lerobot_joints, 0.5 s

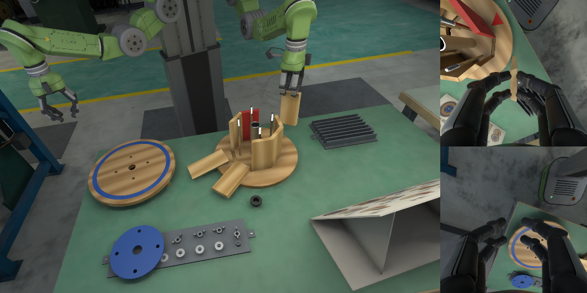R joints 75 -28 81 61 116 152 -55, 175 -557 211, 0 0 -100, -10 99 0, 24, tips 19 -20 147, 18 20 146, -18 20 147, -18 -20 146. L joints -6 -19 64 73 104 165 57, 455 161 199, 0 1 -100, -60 80 1, 5, tips 19 10 145, 18 -11 146, -18 -10 146, -18 11 145. Torso joints 804. Base. Camera 1041 -330 660, -68 25 -68, 42 90 -9
{"right_j1.pos": 75.3, "right_j2.pos": -27.8, "right_j3.pos": 81.3, "right_j4.pos": 60.9, "right_j5.pos": 116.2, "right_j6.pos": 152.3, "right_j7.pos": -54.8, "right_grip.pos": 19, "right_thumb_x.pos": 18.8, "right_thumb_y.pos": -19.8, "right_thumb_z.pos": 147.0, "right_index_x.pos": 18.4, "right_index_y.pos": 20.4, "right_index_z.pos": 146.2, "right_middle_x.pos": -18.4, "right_middle_y.pos": 19.7, "right_middle_z.pos": 146.9, "right_ring_x.pos": -18.4, "right_ring_y.pos": -20.4, "right_ring_z.pos": 146.1, "left_j1.pos": -5.9, "left_j2.pos": -19.1, "left_j3.pos": 64.5, "left_j4.pos": 72.8, "left_j5.pos": 104.2, "left_j6.pos": 164.8, "left_j7.pos": 57.5, "left_grip.pos": 4, "left_thumb_x.pos": 18.9, "left_thumb_y.pos": 10.5, "left_thumb_z.pos": 145.5, "left_index_x.pos": 18.4, "left_index_y.pos": -10.7, "left_index_z.pos": 145.8, "left_middle_x.pos": -18.4, "left_middle_y.pos": -9.9, "left_middle_z.pos": 145.7, "left_ring_x.pos": -18.4, "left_ring_y.pos": 11.4, "left_ring_z.pos": 145.2, "t1.pos": 803.7, "forward.pos": 0.0, "left.pos": 0.0, "turn_left.pos": 0.0}

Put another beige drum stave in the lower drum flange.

{"right_j1.pos": 75.3, "right_j2.pos": -27.8, "right_j3.pos": 81.3, "right_j4.pos": 60.9, "right_j5.pos": 116.2, "right_j6.pos": 152.3, "right_j7.pos": -54.8, "right_grip.pos": 19, "right_thumb_x.pos": 18.7, "right_thumb_y.pos": -19.8, "right_thumb_z.pos": 147.0, "right_index_x.pos": 18.4, "right_index_y.pos": 20.3, "right_index_z.pos": 146.2, "right_middle_x.pos": -18.4, "right_middle_y.pos": 19.6, "right_middle_z.pos": 147.0, "right_ring_x.pos": -18.4, "right_ring_y.pos": -20.8, "right_ring_z.pos": 146.1, "left_j1.pos": -17.1, "left_j2.pos": -14.2, "left_j3.pos": 56.5, "left_j4.pos": 75.7, "left_j5.pos": 106.3, "left_j6.pos": 163.6, "left_j7.pos": 62.1, "left_grip.pos": 0, "left_thumb_x.pos": 18.8, "left_thumb_y.pos": -14.5, "left_thumb_z.pos": 130.5, "left_index_x.pos": 18.4, "left_index_y.pos": 26.3, "left_index_z.pos": 121.7, "left_middle_x.pos": -18.4, "left_middle_y.pos": 26.1, "left_middle_z.pos": 121.7, "left_ring_x.pos": -18.4, "left_ring_y.pos": -23.6, "left_ring_z.pos": 123.2, "t1.pos": 803.7, "forward.pos": -0.1, "left.pos": 0.3, "turn_left.pos": 0.0}
